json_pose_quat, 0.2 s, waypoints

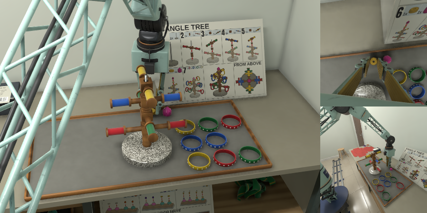R 896 -386 850, 1 0 -100, -25 -97 0, 30. Camera -222 -197 1642, 80 -16 -57, -19 -98 1
{"arm": {"position": [0.896, -0.386, 0.850], "rotation": [0.002, 0.992, -0.128, 0.005], "gripper": 0.030}}

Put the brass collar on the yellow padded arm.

{"arm": {"position": [0.902, -0.418, 0.925], "rotation": [-0.002, 0.992, -0.129, 0.001], "gripper": 0.020}}
